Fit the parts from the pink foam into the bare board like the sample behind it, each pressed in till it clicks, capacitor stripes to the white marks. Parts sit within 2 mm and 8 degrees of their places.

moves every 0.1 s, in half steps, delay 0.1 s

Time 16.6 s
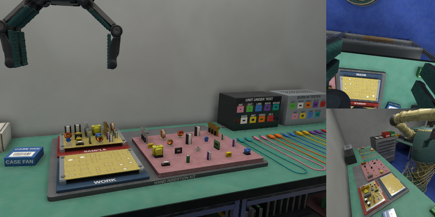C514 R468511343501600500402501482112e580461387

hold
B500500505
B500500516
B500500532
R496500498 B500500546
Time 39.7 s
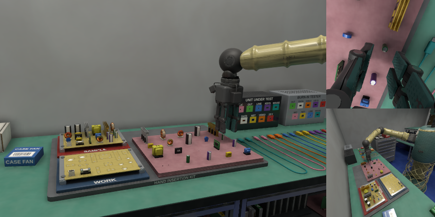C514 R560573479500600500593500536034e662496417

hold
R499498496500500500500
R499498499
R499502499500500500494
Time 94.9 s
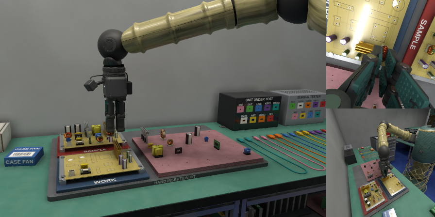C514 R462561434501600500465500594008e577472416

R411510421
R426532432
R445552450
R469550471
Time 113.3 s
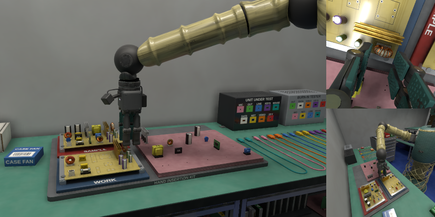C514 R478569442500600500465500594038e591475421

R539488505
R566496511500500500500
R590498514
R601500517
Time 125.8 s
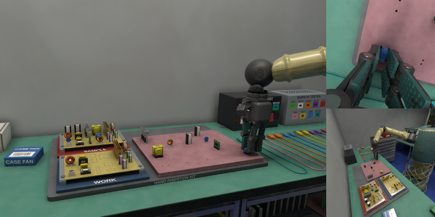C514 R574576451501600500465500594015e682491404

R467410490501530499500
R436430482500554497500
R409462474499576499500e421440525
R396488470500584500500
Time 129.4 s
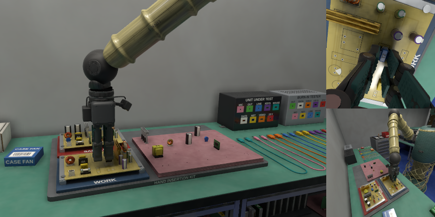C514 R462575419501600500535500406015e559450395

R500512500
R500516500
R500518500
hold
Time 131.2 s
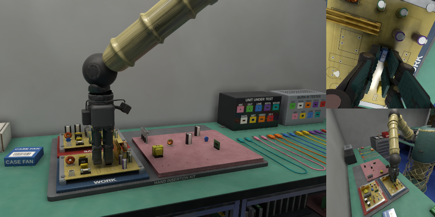C514 R462577419501600500535500406015e558450395

hold
hold
R501494499
R500476500
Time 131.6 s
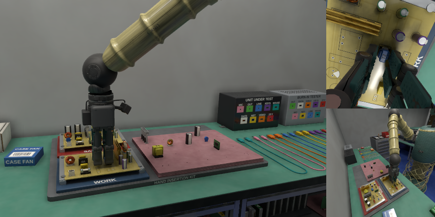C514 R462577419501600500535500406021e558450395

R500456500
R503450503
R511460509
R528478529
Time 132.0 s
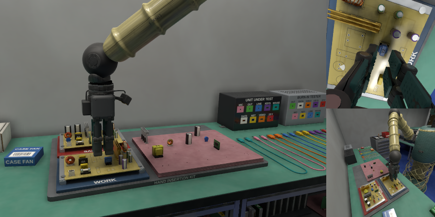C514 R463568419501600500535500406021e562446394

R550492550500500500513
R571500571
R587500586
R592500592
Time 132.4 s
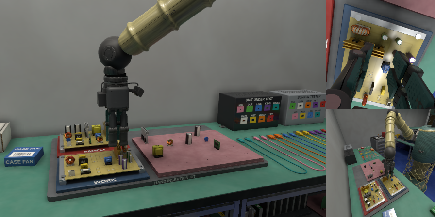C514 R475566432501600500535500406034e575447400

R595500595
R594500593
R590502589
R572514572
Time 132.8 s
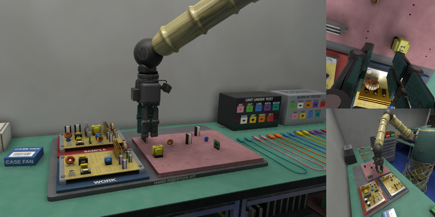C514 R496566452500600500535500406034e592450407

R554526554
R529532530
R512528513
R501516501
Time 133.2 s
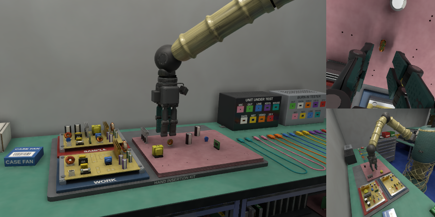C514 R506572463501600500535499406034e596455411

hold
R500500497
hold
R499504499500500500493
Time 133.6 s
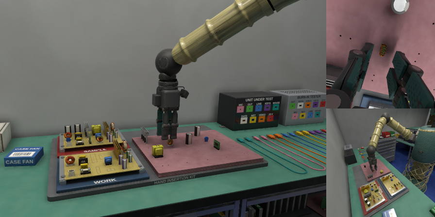C514 R506573463501600500535500406034e596455411

R499520499
R499534499
R500526500
hold
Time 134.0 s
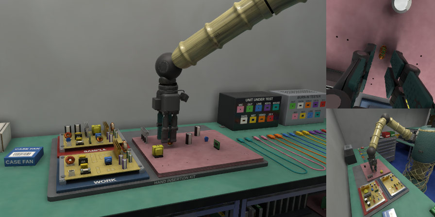C514 R506578463501600500535499406027e595457412

hold
R499498499500500500491
hold
hold
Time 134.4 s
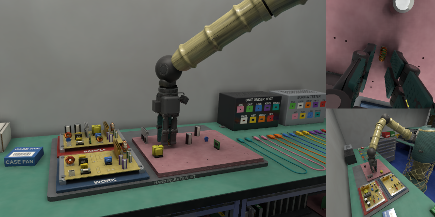C514 R506578463501600500535500406021e595458412

hold
R499500499500500500482
R499500499
hold
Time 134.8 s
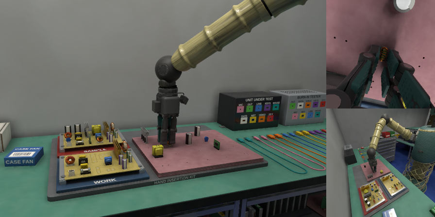C514 R506578463501600500535499406007e595458412

hold
hold
hold
R500476500
R499450499
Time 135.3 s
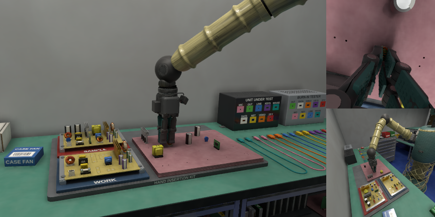C514 R506577463501600500535499406007e595457412

R491426487e507460475
R479422470
R459446448
R442478426
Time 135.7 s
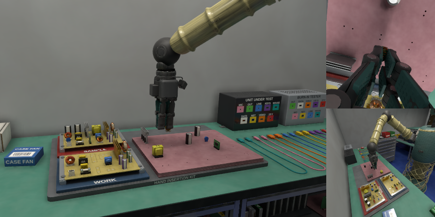C514 R501562457501600500535500406007e595448406

R429496408
R424500399
R423498395
R422498398
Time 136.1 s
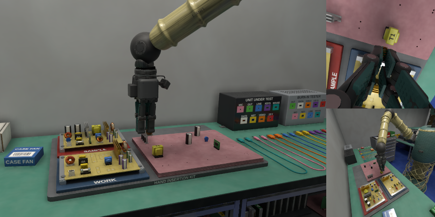C514 R485562435501600500535500406007e582443399

R422504401
R425512404
R438532419
R454550436
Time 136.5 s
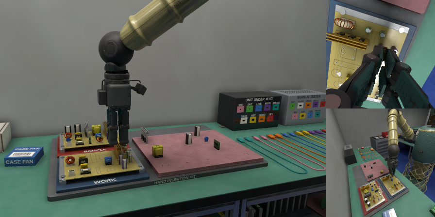C514 R469565415501600500535500406007e567441392

R474550464
R488536487
R497516497
hold
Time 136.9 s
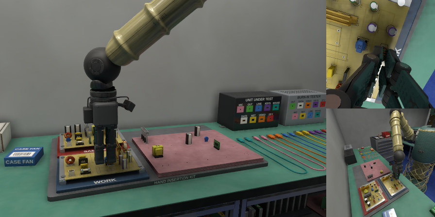C514 R466574410501600500535500406007e561444392

hold
R500500500
hold
R500502500
R500506500
R500510500
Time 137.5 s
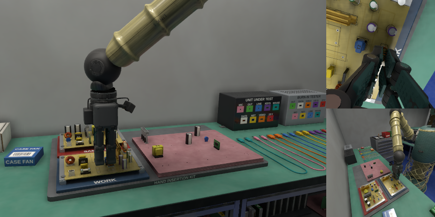C514 R466574410501600500535500406007e560445392

R500512500
R501512499
R501512499
hold
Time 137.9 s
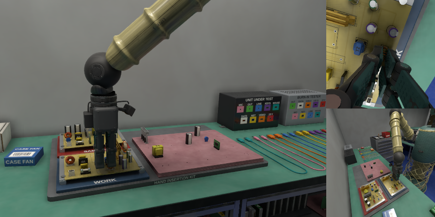C514 R466576410501600500535500406007e560445392

R500510500
hold
hold
R500514500
R500518500
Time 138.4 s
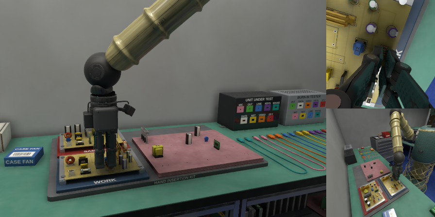C514 R466576410501600500535500406007e559446392

R500518500
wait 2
R500508500
R500502500500500500510
R500500500500500500506
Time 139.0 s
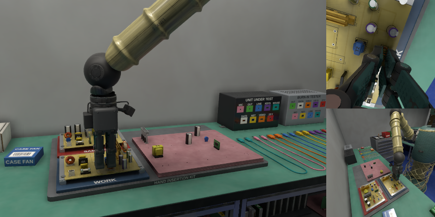C514 R466576410501600500535500406007e559446392

hold
hold
R500496500
R500480500
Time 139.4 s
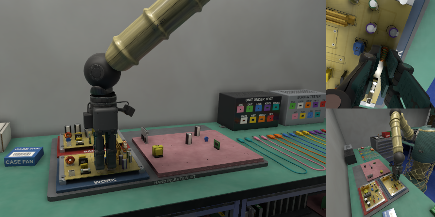C514 R466576410501600500535500406013e560445392

R503464500500498500500
R514468506500486500500
R529480517500474500500
R555492534500460500500
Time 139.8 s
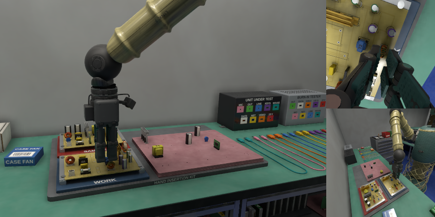C514 R468570411501600500542500409013e566443393

R581498549500450500521
R601500560499446501500
R610500566500448500500
R612500569500448500500
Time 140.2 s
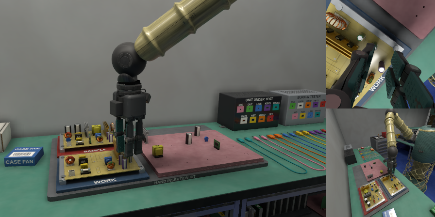C514 R486570423500600500572500431034e589447404

R612500566500446500500
R614500567501446499500
R615500569500446497500
R612500569500446497500
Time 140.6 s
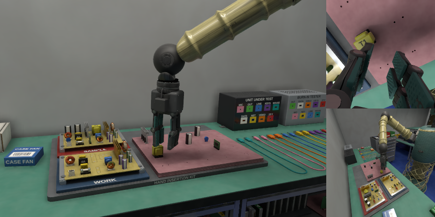C514 R511569438500600500594500465034e616454411

R611500567501448499500
R611500567501448499500
R607500563501446499500
R586500552501448499500
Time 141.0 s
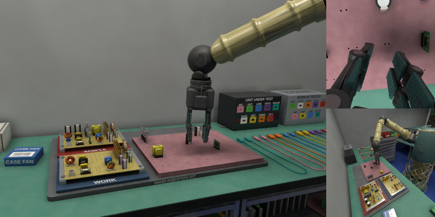C514 R533570451500600500600500500034e635461412

R564502539499452499500
R536508522500468497500
R514514509501484499500
R501510501
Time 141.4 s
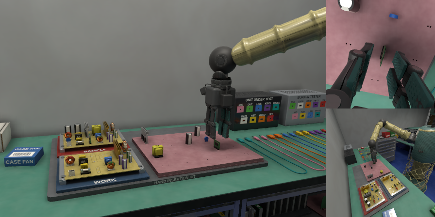C514 R548571460501600500594500534034e649469412

hold
hold
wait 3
R499500499
hold
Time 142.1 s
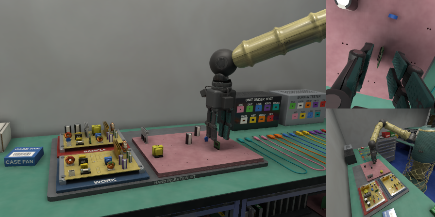C514 R548572460501600500594499535034e649469412

hold
R499498499
hold
R499510499500500500489
R497532500
R499536501500500500482
R500520500
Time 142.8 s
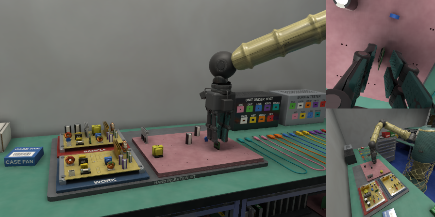C514 R548576460501600500594499535020e648471414

hold
hold
R499498499500500500486
hold
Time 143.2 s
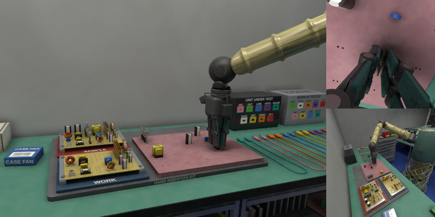C514 R548578460501600500594499535011e648471414

hold
hold
hold
hold
R499476499
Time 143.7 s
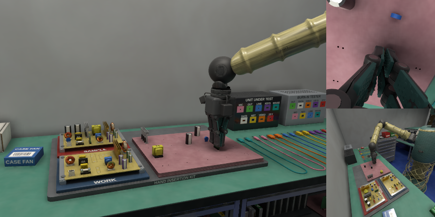C514 R548578460501600500594499535004e648471414

R496452498
R486436491
R471436483
R442460468
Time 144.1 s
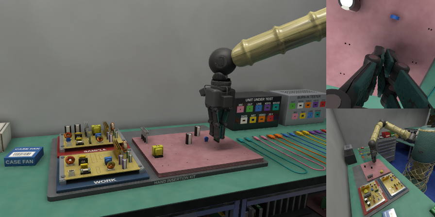C514 R546567459500600500594500535004e648466411

R416486454
R400500445
R392500438
R389500435
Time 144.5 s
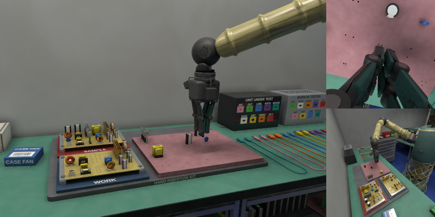C514 R527564449501600500594499535004e630460413

R389498436
R389500438
R389500438
R387500437
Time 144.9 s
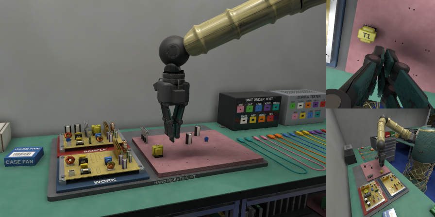C514 R503564435501600500594499535004e607457413

R389498438
R390500437
R392498439
R399500440
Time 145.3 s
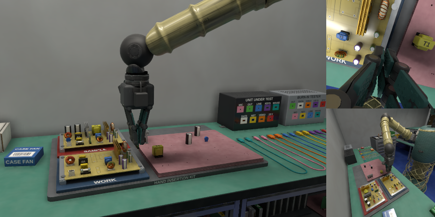C514 R482564423501600500594499535004e590456410

R409504449
R436520464
R462534478
R484538491
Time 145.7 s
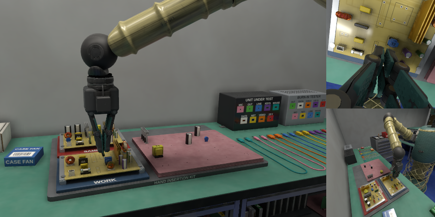C514 R462567411501600500594499535004e569459406

R496532498
R500518500
hold
hold
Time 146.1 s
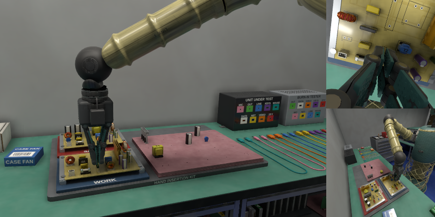C514 R460573411501600500594499535004e567461407

hold
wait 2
R503500500
hold
hold
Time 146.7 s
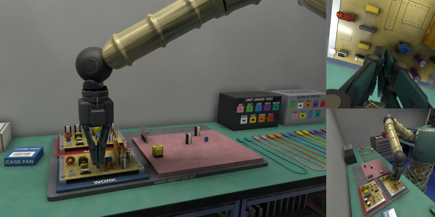C514 R461573411501600500594499535004e568461407

hold
R500502500
R500506500
R500510500
R500512500
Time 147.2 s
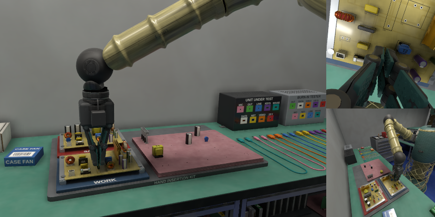C514 R461574411501600500594499535004e568461408

R501514499
R501514499
R501512499
hold
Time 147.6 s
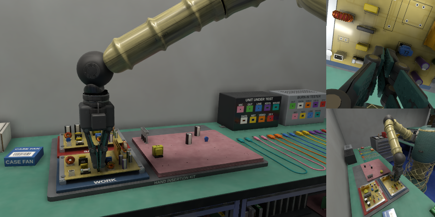C514 R461575411500600500594500535004e567462408

hold
R500504500
R500500500499500499510
R501500499500500500507
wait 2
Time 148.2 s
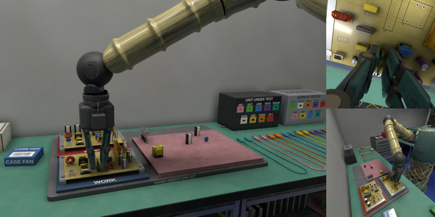C514 R461576411500600500594500535013e568462408

R499496499
R499478499
R500456503
R505448514
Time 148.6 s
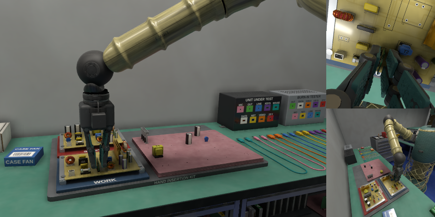C514 R461572411500600500594500535013e569460407

R514456531500500500521
R525476561e529498509
R536492588
R545500607
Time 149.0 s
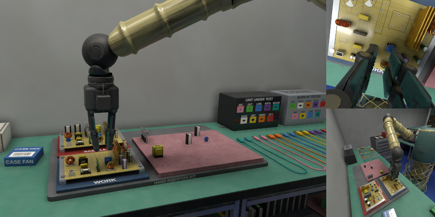C514 R464565418500600500594500535032e573458408

R548500618
R550500622
R550500622501500499500
R550502619
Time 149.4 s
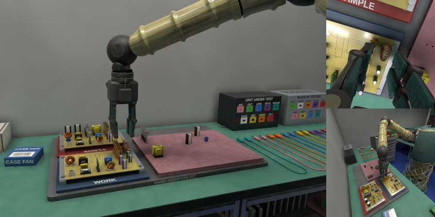C514 R474565443500600500594500535034e583465414

R547500616
R540498599
R531500577
R517502543
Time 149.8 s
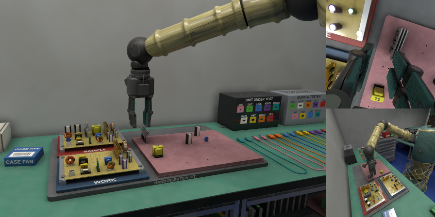C514 R485565470501600499594500535034e589473420

R506508519
R501516504
R500520500
R500514500
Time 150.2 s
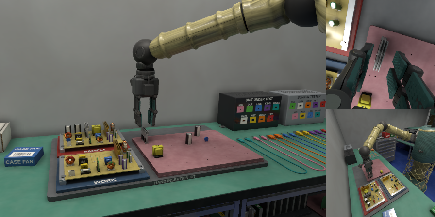C514 R487567474501600500594499535034e589475421

hold
hold
hold
R499500499
hold
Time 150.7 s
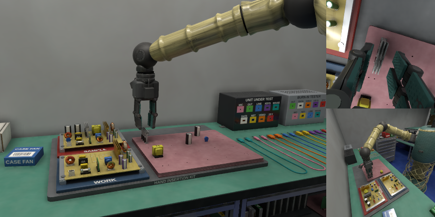C514 R487569474501600500594499535034e588476421

R497500497
hold
hold
hold
R500518500500500500496
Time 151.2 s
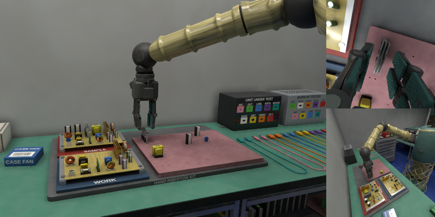C514 R486569474501600500594499535034e588476421

R500532500500500500487
R500526500
hold
R499498499
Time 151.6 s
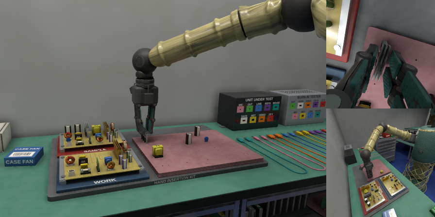C514 R486574474501600500594499535021e588478421

R499498499500500500479
hold
hold
hold
